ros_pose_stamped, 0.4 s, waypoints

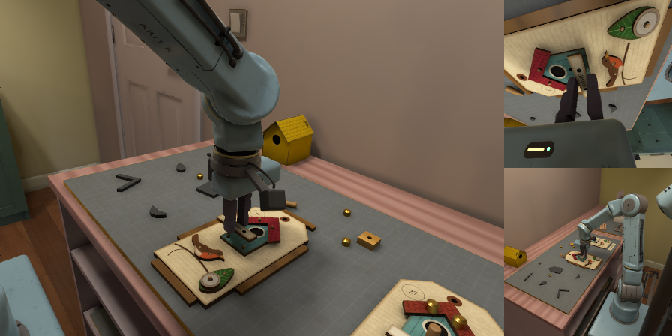R 403 -161 63, -1 -1 -100, -100 0 1, 15. Base. Camera 132 -457 332, 65 64 -40, 72 -69 7
pose: {position: {x: 0.4026, y: -0.1612, z: 0.0630}, orientation: {x: 0.709, y: -0.705, z: -0.001, w: 0.005}}
gripper: {position: 0.0148}
base: {forward: 0.0000, left: 0.0000, turn_left: 0.000}

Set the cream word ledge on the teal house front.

pose: {position: {x: 0.4009, y: -0.1630, z: 0.0497}, orientation: {x: 0.709, y: -0.705, z: -0.001, w: 0.005}}
gripper: {position: 0.0000}
base: {forward: 0.0000, left: -0.0001, turn_left: 0.000}
